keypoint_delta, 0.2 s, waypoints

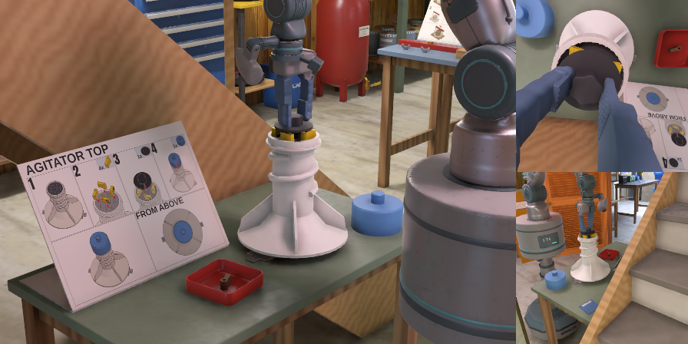R 60 486 1697, 0 100 -1, -80 0 -60, 36. Base. Camera 778, 0 34 94, 100 0 0

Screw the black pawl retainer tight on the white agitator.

R498500508473501470522501533 B500500500
